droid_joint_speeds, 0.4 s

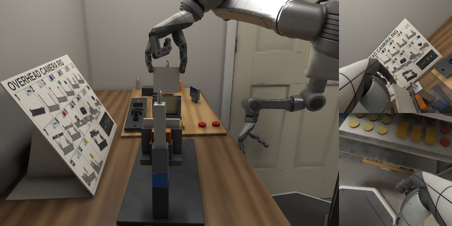R joints 2 14 -33 97 -155 86 -162, 300 -20 556, -62 1 -78, 73 36 -58, 104, tips 9 -10 133, 25 112 135, 7 113 135, -11 113 131. L joints -35 85 45 131 58 -88 58, 409 618 1053, -6 14 -99, -82 -57 -3, 46, tips 11 -5 134, 17 -87 135, 7 -48 68, -11 -46 60. Torso joints 671. Base. Camera 7 1220 1177, 51 -79 -33, -84 -54 0

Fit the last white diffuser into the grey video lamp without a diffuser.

[0.00, 0.00, 0.00, 0.00, 0.00, 0.00, 0.00, 0.00, 0.000, 0.000, 0.000, 0.000, 0.000, 0.000, 0.000, 0.000, 0.000, 0.000, 0.000, 0.000, -0.01, -0.05, -0.04, 0.00, -0.03, 0.04, -0.01, 0.70, 0.000, 0.002, 0.000, 0.000, 0.000, 0.000, 0.000, 0.000, 0.000, 0.000, 0.000, 0.000, 0.000, 0.000, 0.000, 0.000]
